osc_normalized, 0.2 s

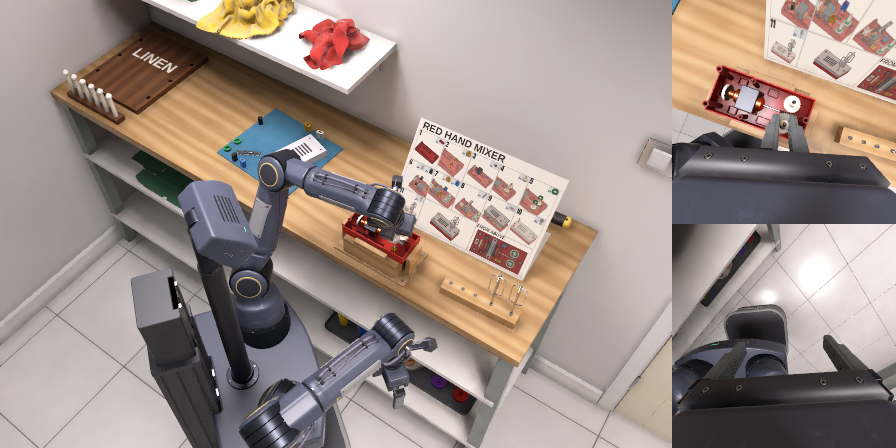R 296 -242 67, 0 0 -100, -1 -100 0, 110. L 436 106 155, 26 35 -90, 79 -61 -1, 12. Base. Camera 17 -838 1484, 17 60 -79, 95 -30 -2

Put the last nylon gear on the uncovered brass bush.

[0.000, 0.000, 0.000, 0.000, 0.000, 0.000, -1.00, 0.000, -0.033, -0.087, 0.000, 0.000, 0.000, 0.85, 0.000, 0.000, 0.000]
